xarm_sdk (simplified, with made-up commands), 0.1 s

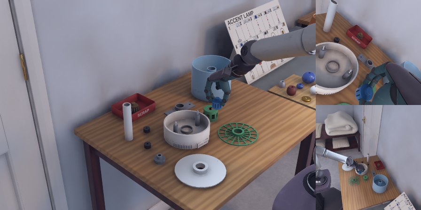R 507 -45 120, 0 0 -100, 100 7 0, 29, tips 15 24 124, 24 68 125, 6 68 125, -10 42 57, -22 41 51. Base. Camera -273 967 867, 63 -59 -52, -69 -72 -2
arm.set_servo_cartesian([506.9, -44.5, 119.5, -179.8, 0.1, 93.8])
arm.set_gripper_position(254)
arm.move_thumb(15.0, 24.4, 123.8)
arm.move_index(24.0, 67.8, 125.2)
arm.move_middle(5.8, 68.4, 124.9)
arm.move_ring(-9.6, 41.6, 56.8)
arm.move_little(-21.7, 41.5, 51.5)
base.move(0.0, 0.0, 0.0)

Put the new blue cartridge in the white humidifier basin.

arm.set_servo_cartesian([532.5, 19.9, 132.8, -179.9, -0.2, 92.1])
arm.set_gripper_position(125)
arm.move_thumb(16.1, 39.8, 120.0)
arm.move_index(22.8, 59.1, 123.0)
arm.move_middle(5.5, 60.7, 122.0)
arm.move_ring(-10.6, 42.4, 55.9)
arm.move_little(-21.6, 42.3, 50.6)
